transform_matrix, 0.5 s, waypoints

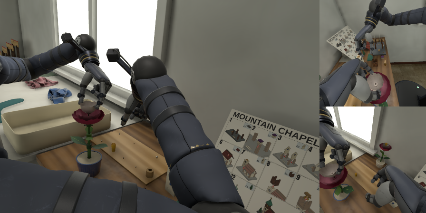R 433 39 251, -26 37 -89, 82 58 0, 18, tips 15 23 124, 15 70 126, 6 44 74, -10 40 66, -21 39 59. L 351 165 263, -38 -28 -88, -59 81 0, 32, tips 15 -14 124, 15 -78 125, 7 -45 63, -10 -43 56, -22 -42 51. Camera 200 -467 503, 52 78 -35, 85 -52 11
right matrix: -0.512 0.817 -0.263 0.433 0.729 0.576 0.370 0.039 0.454 -0.002 -0.891 0.251; gripper: 0.018; thumb: 0.015 0.023 0.124; index: 0.015 0.070 0.126; middle: 0.006 0.044 0.074; ring: -0.010 0.040 0.066; little: -0.021 0.039 0.059
left matrix: -0.712 -0.592 -0.378 0.351 -0.524 0.806 -0.275 0.165 0.468 0.002 -0.884 0.263; gripper: 0.032; thumb: 0.015 -0.014 0.124; index: 0.015 -0.078 0.125; middle: 0.007 -0.045 0.063; ring: -0.010 -0.043 0.056; little: -0.022 -0.042 0.051

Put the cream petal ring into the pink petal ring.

right matrix: -0.513 0.817 -0.263 0.432 0.729 0.576 0.370 0.040 0.454 -0.002 -0.891 0.251; gripper: 0.019; little: -0.021 0.039 0.058
left matrix: -0.712 -0.592 -0.377 0.351 -0.523 0.806 -0.276 0.165 0.468 0.001 -0.884 0.246; gripper: 0.017; thumb: 0.016 -0.024 0.123; index: 0.016 -0.069 0.125; little: -0.021 -0.041 0.052
